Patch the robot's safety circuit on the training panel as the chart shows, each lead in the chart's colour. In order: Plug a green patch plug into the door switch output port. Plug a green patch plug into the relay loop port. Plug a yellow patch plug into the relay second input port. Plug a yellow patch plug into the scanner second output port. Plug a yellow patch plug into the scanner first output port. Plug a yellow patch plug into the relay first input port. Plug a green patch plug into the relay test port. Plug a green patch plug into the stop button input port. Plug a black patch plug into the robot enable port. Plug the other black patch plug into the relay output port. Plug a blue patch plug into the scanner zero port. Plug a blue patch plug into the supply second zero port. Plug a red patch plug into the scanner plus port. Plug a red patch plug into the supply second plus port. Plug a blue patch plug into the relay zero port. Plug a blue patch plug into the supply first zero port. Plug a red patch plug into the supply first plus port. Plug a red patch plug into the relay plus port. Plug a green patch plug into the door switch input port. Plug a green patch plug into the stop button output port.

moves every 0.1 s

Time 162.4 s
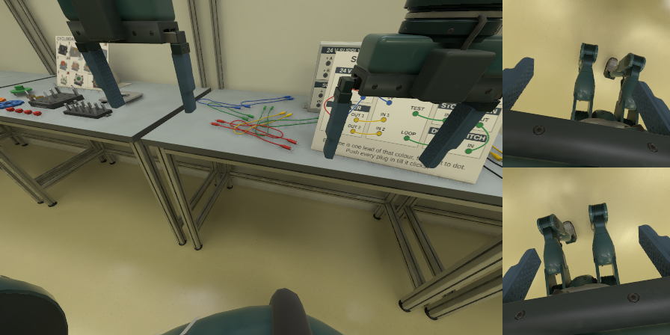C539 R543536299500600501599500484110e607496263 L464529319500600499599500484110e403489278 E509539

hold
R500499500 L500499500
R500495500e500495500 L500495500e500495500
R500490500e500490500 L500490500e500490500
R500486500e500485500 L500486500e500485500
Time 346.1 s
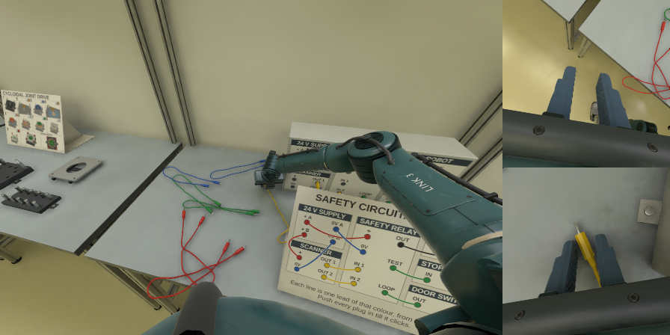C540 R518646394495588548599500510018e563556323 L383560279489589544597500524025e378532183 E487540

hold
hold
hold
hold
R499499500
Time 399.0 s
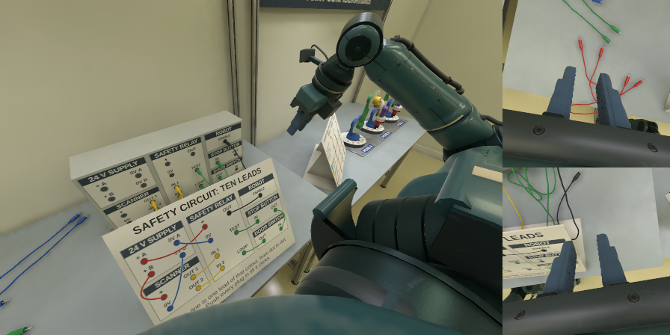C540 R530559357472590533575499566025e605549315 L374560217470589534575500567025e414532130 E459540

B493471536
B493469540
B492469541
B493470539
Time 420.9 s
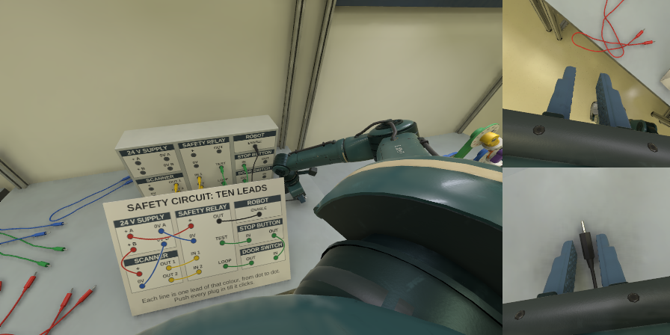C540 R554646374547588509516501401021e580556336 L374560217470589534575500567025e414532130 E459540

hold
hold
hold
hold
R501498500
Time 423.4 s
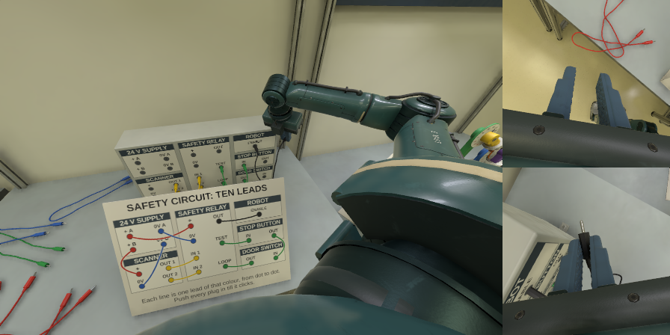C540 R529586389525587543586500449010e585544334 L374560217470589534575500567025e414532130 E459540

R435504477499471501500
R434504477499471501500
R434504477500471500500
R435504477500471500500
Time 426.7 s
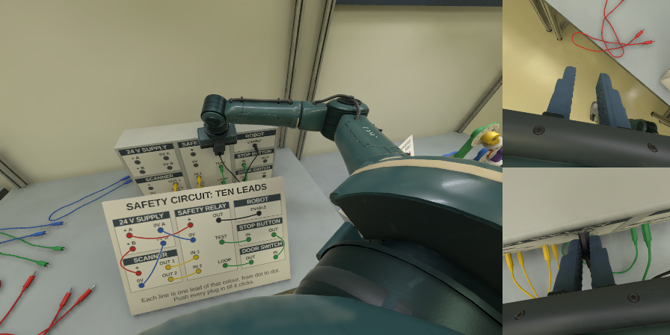C540 R473596384488588545597500525010e553548347 L374559217470589534575500567025e413532131 E459540

hold
hold
R499498505
R500498501503500501512
hold
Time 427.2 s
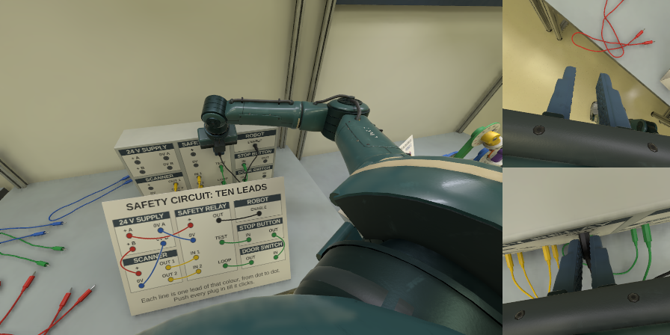C540 R473595383488588547597500525015e554548346 L374559217470589534575500567025e413532130 E459540

R500500499
hold
hold
hold
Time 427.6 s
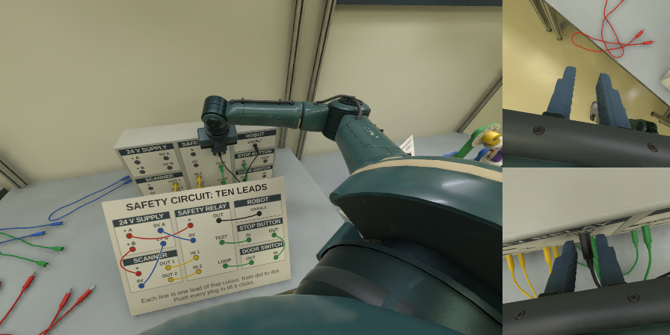C540 R473595383488587547597500525022e554548346 L374559217470589534575500567025e413532130 E459540

R501496498
R501490496
R503482491
R505476486500499500500
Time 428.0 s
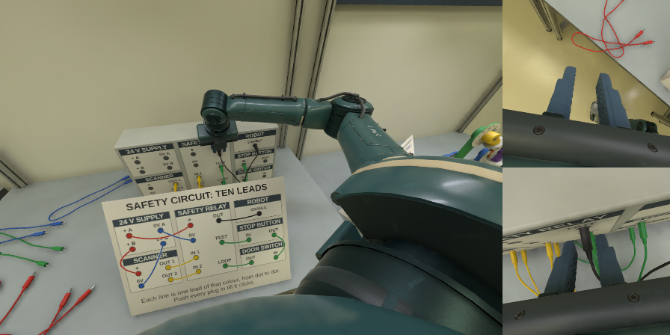C540 R474590380487587548597500525022e555547346 L374559217470589534575500567025e414532130 E459540

R510474479499496500500e512487498
R515476475499494500500
R522478480499493500500
R528480489499493499500
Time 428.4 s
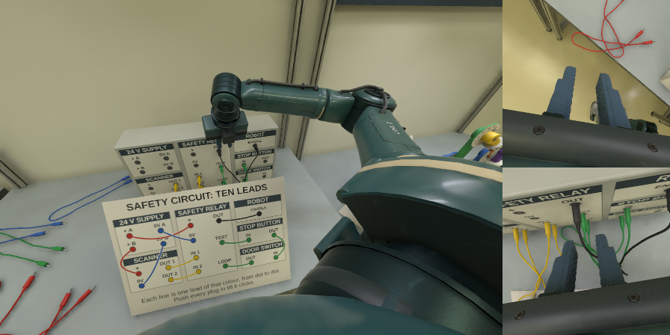C540 R482580372483587545594501534022e563543345 L374559217470589534575500567025e414532130 E459540

R536479498499493499500
R542477501499492499500
R548477493498490499500
R553478484498489499500
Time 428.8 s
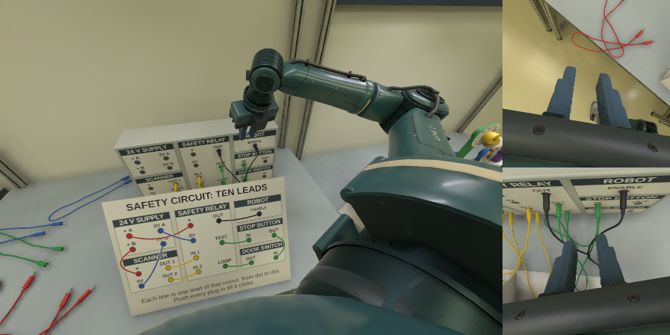C540 R501570369478588541589500546022e581541337 L374559217470589534575500567025e414532130 E459540

R555478478498488499500
R554479476498487499500
R549482477498488498500
R542485481498490498500
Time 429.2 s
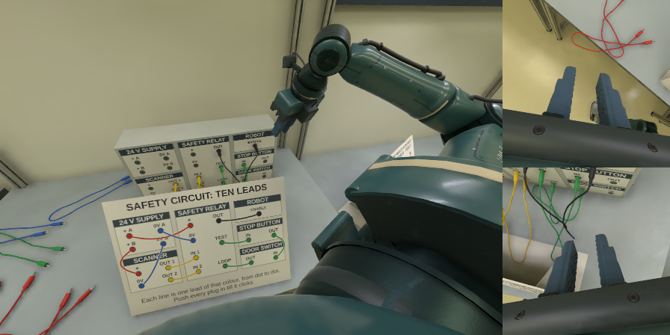C540 R523562360473590535579500561022e601541319 L374559217470589534575500567025e413532130 E459540

R530489487498493499500
R518494492499495499500
R508498497
hold
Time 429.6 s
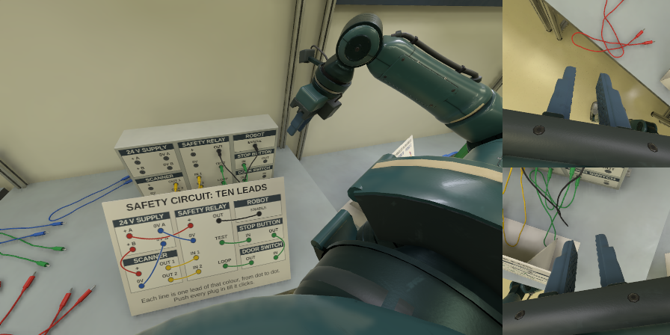C540 R530559356472590533575500566022e607542311 L374559217470589534575500567025e414532130 E459540

hold
R500500500
hold
B501502495
B503509481
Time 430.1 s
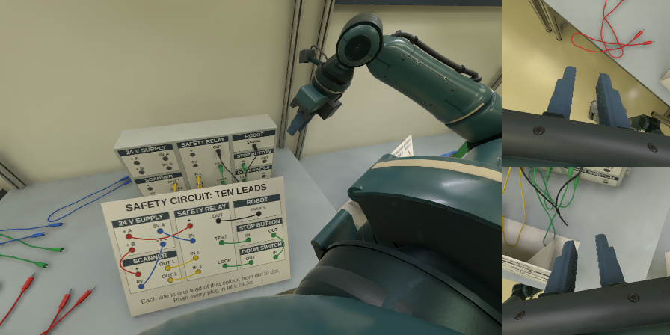C540 R530559356472590533575500566022e607542312 L374559217470589534575500567025e414532130 E459540

B507517463
B510524448
B511527442
B510525446
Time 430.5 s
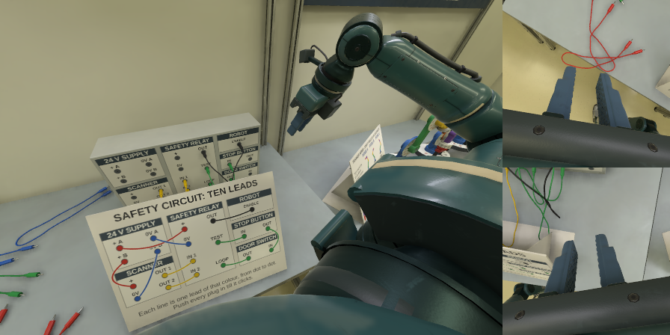C540 R530559356472590533575500566022e607542314 L374559217470589534575500567025e417532129 E459540

B508519457
B504511475
B501506488
B501508484
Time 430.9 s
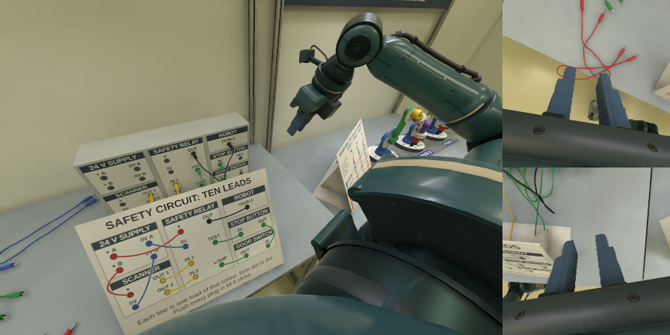C540 R530559356472590533575500566022e607542312 L374559217470589534575500567025e414532130 E459540

B502516467
B504523451
B505527444
B505527446
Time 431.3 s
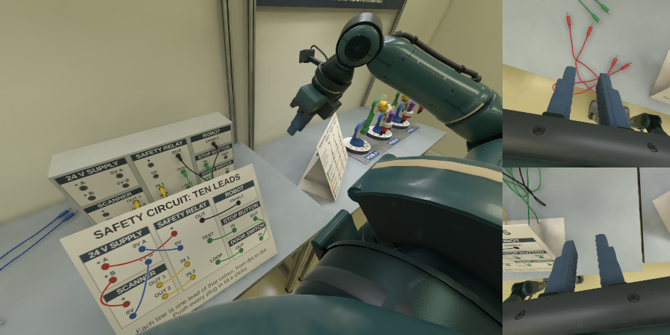C540 R530559356472590533575500566022e607542315 L374559217470589534575500567025e417532129 E459540

B503522456
B502514472
B501506487
B500506486
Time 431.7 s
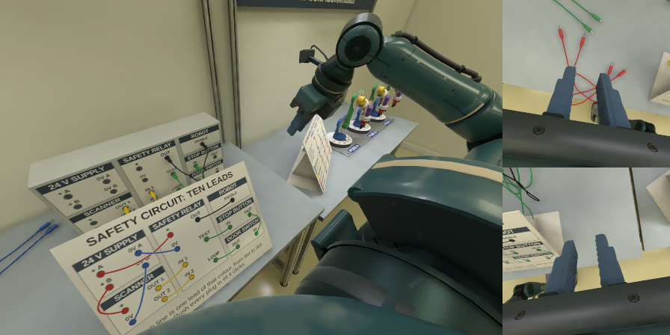C540 R530559356472590533575500566022e607542312 L374559217470589534575500567025e414532130 E459540

B499513471
B498522454
B498527445
B498528444
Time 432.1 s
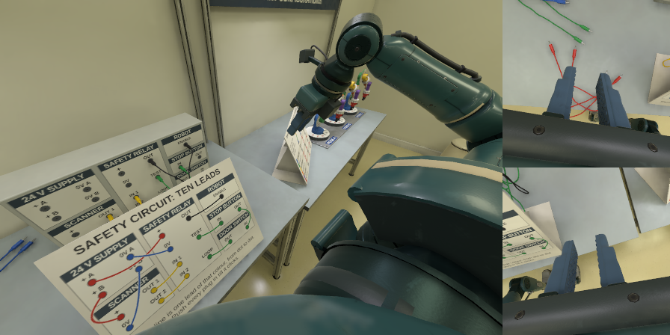C540 R530559357472590533575500566022e606542315 L374559217470589534575500567025e417532130 E459540

B498524452
B499516466
B500507484
B499505487
